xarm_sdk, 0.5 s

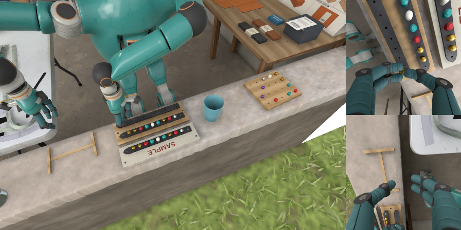R 381 -398 122, -1 1 -100, -100 0 1, 33, tips 0 -25 145, 12 24 146, -12 24 147. L 429 -155 57, 0 1 -100, 91 -42 -1, 2, tips 0 11 130, 12 -8 131, -12 -8 132. Base. Camera 901 -101 679, -55 16 -82, 36 93 -5
right.set_servo_cartesian([380.7, -397.8, 122.3, 179.6, 0.7, -90.2])
right.set_gripper_position(220)
right.move_thumb(0.0, -25.4, 145.1)
right.move_index(11.5, 24.2, 146.3)
right.move_middle(-11.5, 24.4, 146.6)
left.set_servo_cartesian([428.9, -154.7, 56.5, -179.6, -0.4, 65.1])
left.set_gripper_position(11)
left.move_thumb(0.0, 10.6, 130.0)
left.move_index(11.5, -8.3, 131.0)
left.move_middle(-11.5, -8.0, 131.7)
base.move(0.0, 0.0, 0.0)

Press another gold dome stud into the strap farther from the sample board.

right.set_servo_cartesian([380.7, -397.6, 122.4, 179.6, 0.7, -90.2])
right.set_gripper_position(221)
right.move_thumb(0.0, -26.2, 145.1)
right.move_index(11.5, 23.6, 146.4)
right.move_middle(-11.5, 24.5, 146.5)
left.set_servo_cartesian([428.9, -160.0, 44.0, -179.9, -0.3, 65.1])
left.set_gripper_position(3)
left.move_thumb(0.0, 7.9, 128.7)
left.move_index(11.5, -6.3, 130.0)
left.move_middle(-11.5, -5.1, 130.3)
base.move(0.1, 0.0, 0.0)
